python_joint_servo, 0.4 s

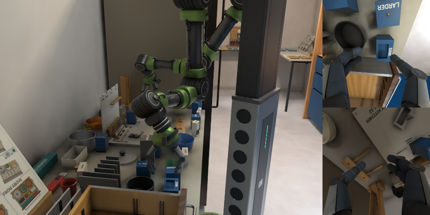R joints -22 24 69 -37 -105 -75, 577 -89 137, 1 2 -100, -1 100 2, 49, tips 0 -33 145, 12 33 146, -12 33 146. L joints 95 -12 112 -38 -110 -75, -9 500 128, 0 6 -100, -87 -49 -3, 65, tips 0 41 145, 12 -41 147, -12 -41 147. Torso joints 816. Base. Camera -543 1169 640, 60 -73 -32, -77 -63 0
right.servo_j([-0.380, 0.419, 1.208, -0.652, -1.839, -1.302])
right.gripper.move(0.049)
right.move_thumb(0.000, -0.033, 0.145)
right.move_index(0.012, 0.033, 0.146)
right.move_middle(-0.012, 0.033, 0.146)
left.servo_j([1.666, -0.217, 1.954, -0.669, -1.917, -1.307])
left.gripper.move(0.065)
left.move_thumb(0.000, 0.041, 0.145)
left.move_index(0.012, -0.041, 0.147)
left.move_middle(-0.012, -0.041, 0.147)
torso.move(0.816)
base.move(0.000, 0.000, 0.000)

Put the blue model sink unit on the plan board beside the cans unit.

right.servo_j([-0.380, 0.420, 1.207, -0.652, -1.838, -1.301])
left.servo_j([1.757, -0.158, 1.841, -0.673, -1.920, -1.313])
left.move_thumb(0.000, 0.042, 0.145)
left.move_index(0.012, -0.042, 0.147)
left.move_middle(-0.012, -0.042, 0.147)
